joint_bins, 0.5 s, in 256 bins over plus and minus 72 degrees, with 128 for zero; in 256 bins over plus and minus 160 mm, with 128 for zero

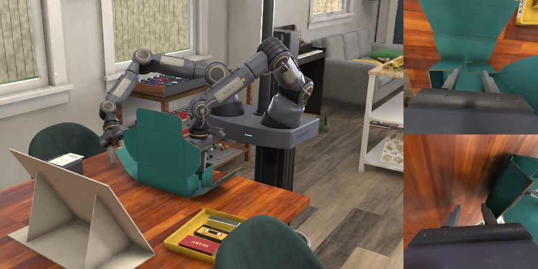R joints 48 65 38 73 -7 41 -43, 589 -273 49, 34 64 -69, -34 77 54, 48. L joints -1 58 16 79 -45 53 -47, 554 101 85, 7 1 -100, 100 5 7, 54. Torso joints 510. Base. Camera 1763 1095 734, -74 -60 -31, -63 78 0

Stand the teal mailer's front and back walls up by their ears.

128 128 128 128 128 128 128 112 128 128 128 128 128 128 128 131 128 128 128 128
